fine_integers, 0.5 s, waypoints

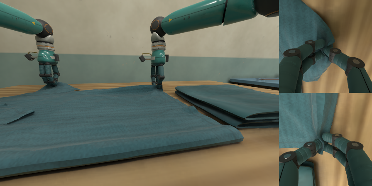R 620 -84 37, 0 -1 -100, 98 18 0, 0, tips 0 -14 145, 12 2 146, -12 3 146. L 656 430 44, 0 2 -100, 98 18 0, 0, tips 0 5 146, 12 -8 147, -12 -8 147. Base. Head 0 15. Camera 181 0 115, 97 0 -26, 0 -100 0
62044,-8411,3718,20094,24039,-180,0,0,-1386,14503,1152,207,14649,-1151,266,14594,65575,42971,4395,-20090,-23997,-204,0,0,460,14616,1151,-846,14735,-1152,-816,14679,0,0,0,-23,2605

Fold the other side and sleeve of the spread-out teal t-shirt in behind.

62042,-8455,4091,20097,24032,-182,0,0,-195,14004,1151,-783,14185,-1152,-547,14209,65575,42971,4795,-20095,-23997,-204,0,0,-1024,13843,1151,378,14238,-1151,248,14214,6,6,-1,-45,2605
